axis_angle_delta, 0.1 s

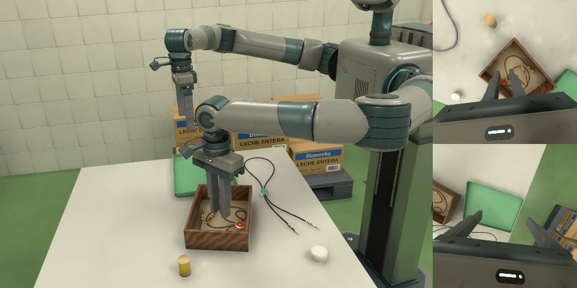R 680 -122 185, 0 0 -100, 0 -100 0, 128. L 685 281 90, 0 0 -100, 50 -87 0, 26. Camera 882 1046 651, -22 -87 -43, -96 27 -5

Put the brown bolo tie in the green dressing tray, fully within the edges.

right position: 0.0 0.0 0.0; rotation: 0.47 -0.88 -0.06 0.1
left position: 0.1 0.1 -4.5; rotation: -0.08 -0.99 0.12 0.1
